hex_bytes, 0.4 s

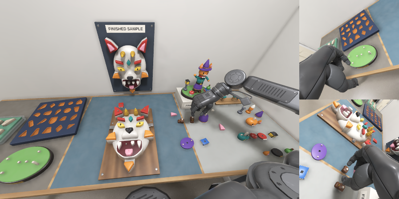R 254 427 354, -1 100 1, -99 -1 -10, 16, tips 15 25 124, 15 69 125, 6 43 75, -10 40 66, -21 39 59. L -484 323 16, 0 100 0, 35 0 -94, 24, tips 15 -20 124, 15 -74 125, 6 -44 74, -10 -40 66, -21 -39 59. Base. Camera 548, 1 68 74, 100 -1 0

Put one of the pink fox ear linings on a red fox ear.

8C92918AB8157F9932D44800800800800800800800800800800800800800800800800800800800800800BEC800800800800800800800800800800800800800800800800800800
